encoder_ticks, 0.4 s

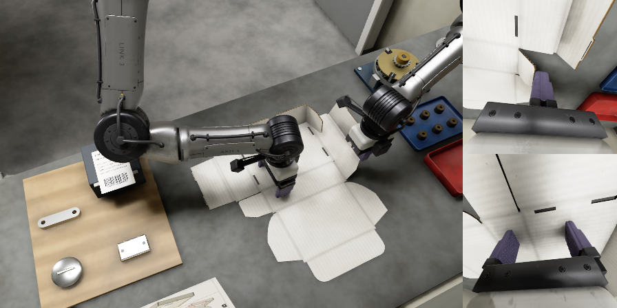R joints 34 26 -78 102 38 -85 -17, 354 -70 15, 0 0 -100, -100 1 0, 83. L joints 61 36 -102 106 57 -71 77, 404 141 64, 0 1 -100, 2 100 1, 0. Torso joints 468. Base. Camera 715 -378 866, -46 24 -85, 43 90 2
2432,2346,1159,3211,2485,1076,1856,83,2737,2454,888,3249,2701,1243,2929,0,468,0,0,2048

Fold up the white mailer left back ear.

2427,2342,1155,3195,2479,1089,1853,84,2728,2380,904,3229,2698,1214,2969,0,467,0,0,2048
